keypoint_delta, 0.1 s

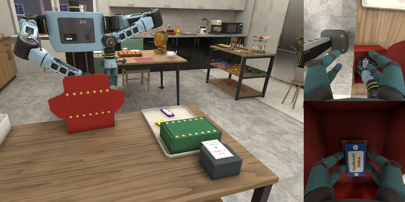R -327 540 987, 0 100 0, -35 0 94, 51, tips 19 -31 131, 19 37 131, -19 38 131, -19 -28 130. L -224 365 1107, 0 100 0, 34 0 -94, 64, tips 19 40 131, 19 -40 131, -19 -40 131, -19 39 131. Base. Camera 1371, 1 40 92, 100 -2 0

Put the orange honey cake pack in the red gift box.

R500501500501500495498499504t500497500i500499500m500498500r500490500 L500500500502500496499500504t500500500i500500500m500500500r500500500 B500500500
